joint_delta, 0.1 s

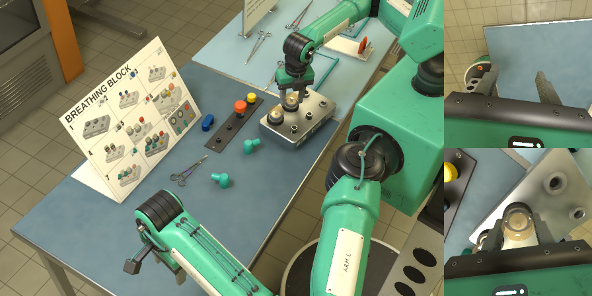R joints 84 33 -90 121 -96 90 -57, 453 -84 78, 0 0 -100, -58 -81 0, 48. L joints 93 117 -81 118 95 -101 -92, 275 624 181, -1 -1 -100, 100 -8 -1, 62. Torso joints 627. Base. Camera -156 938 1158, 44 -50 -75, -75 -66 0

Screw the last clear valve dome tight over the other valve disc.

R487502514504492509775490 L500501500501500500500500 B500500500
